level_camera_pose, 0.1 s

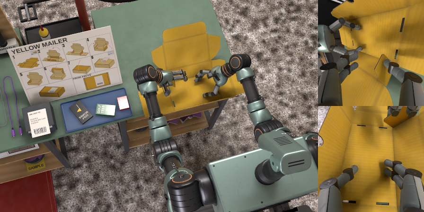R 258 1721 710, -57 80 -15, -37 -9 92, 60, tips 0 -39 145, 12 38 147, -12 38 147. L 139 1667 716, 60 76 23, -75 64 -16, 59, tips 0 38 145, 12 -37 146, -12 -38 147. Base. Camera 2583, 3 94 34, 100 -4 0
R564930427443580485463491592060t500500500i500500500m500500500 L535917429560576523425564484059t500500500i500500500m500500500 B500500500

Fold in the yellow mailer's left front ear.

R565933427443581485463490592045t500506500m500497500 L527917428560576523425564484059
